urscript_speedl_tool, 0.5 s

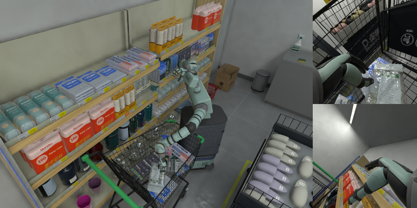R 186 869 1434, -57 65 -51, -48 -76 -43, 81, tips 13 -10 103, 18 89 104, 3 90 105. L 82 1514 1038, -25 96 -10, -60 -7 80, 24, tips 13 -21 105, 18 -58 105, 4 -58 105. Camera 2261, 2 62 78, 100 -3 0

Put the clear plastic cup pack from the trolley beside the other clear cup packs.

speedl(in_tool([0.000, 0.000, 0.000, 0.00, 0.00, 0.00]), a=5) # right
rq_move(0) # right
set_thumb([0.000, 0.000, 0.000]) # right
set_index([0.000, 0.000, 0.000]) # right
set_middle([0.000, 0.000, 0.000]) # right
speedl(in_tool([-0.025, -0.028, 0.004, -0.39, 0.12, -0.51]), a=5) # left
rq_move(0) # left
set_thumb([0.000, 0.050, -0.002]) # left
set_index([0.000, -0.051, -0.001]) # left
set_middle([0.000, -0.052, 0.001]) # left
